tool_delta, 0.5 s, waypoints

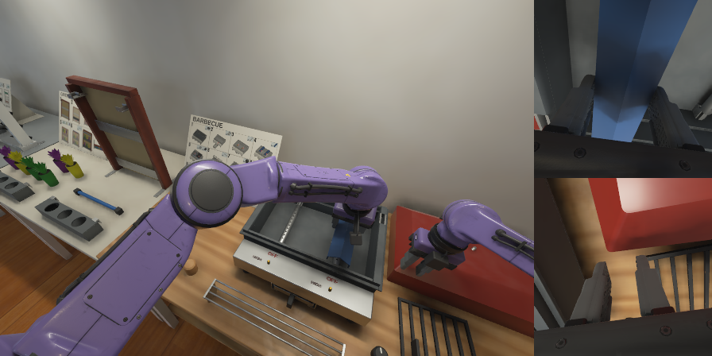R 387 568 296, -11 99 5, 90 12 -42, 29. L 232 530 397, 12 97 23, -90 1 43, 58. Base. Camera 1443, 0 65 76, 100 0 0

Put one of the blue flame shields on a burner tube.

R500500500500500500500 L506501524502500500490 B499500500
